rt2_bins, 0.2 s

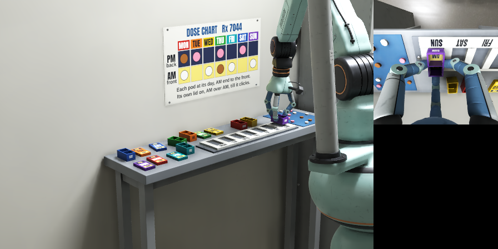R 422 -187 896, 7 0 -100, 49 87 3, 32, tips 0 -24 146, 22 12 146, -19 11 145. Base. Camera -861 1261 1416, 75 -60 -28, -63 -78 -2

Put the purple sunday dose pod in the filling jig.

0 129 128 127 128 128 128 225 128 128 128 128 128 128 128 128 128 128 128 128
